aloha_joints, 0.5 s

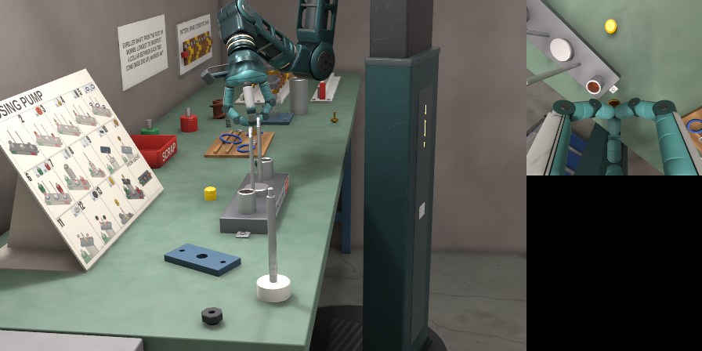R joints -70 2 123 37 -95 144, 107 329 131, -13 3 -99, 53 -84 -9, 1, tips 0 -8 135, 8 5 135, -8 5 135. Torso joints 737. Base. Camera -621 1630 477, 46 -84 -29, -88 -47 -3
[-1.227, 0.028, 2.153, 0.652, -1.660, 2.505, 0.01, 0.000, -0.008, 0.135, 0.008, 0.005, 0.135, -0.008, 0.005, 0.135, 0.737, 0.000, 0.000, 0.000]

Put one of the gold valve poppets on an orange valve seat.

[-1.451, 0.087, 1.976, 0.564, -1.606, 2.328, 0.00, 0.000, -0.006, 0.133, 0.003, 0.002, 0.132, -0.003, 0.002, 0.132, 0.737, 0.000, 0.000, 0.000]
